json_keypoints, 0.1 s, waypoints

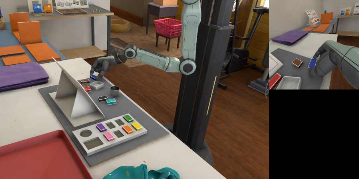R 510 -238 30, 65 15 -74, 23 -97 0, 25, tips 20 25 149, 20 86 150, 8 53 87, -14 49 77. Base. Camera 1016 1057 689, -46 -75 -47, -87 49 6
{"arm": {"points": [431.7, -255.5, 119.8, 504.6, -215.7, 30.4, 514.8, -259.5, 30.5], "thumb": [19.6, 25.4, 148.5], "index": [20.0, 86.1, 150.1], "middle": [8.0, 52.8, 86.6], "ring": [-13.5, 48.7, 76.9]}, "base": [0.0, 0.0, 0.000]}

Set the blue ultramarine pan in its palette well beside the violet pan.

{"arm": {"points": [432.8, -249.0, 135.3, 507.4, -216.0, 45.9, 514.4, -246.1, 45.9], "thumb": [20.6, 38.4, 146.5], "index": [21.1, 73.1, 148.1], "middle": [8.0, 52.8, 81.4], "ring": [-13.5, 48.7, 73.9]}, "base": [-0.3, 0.0, 0.000]}
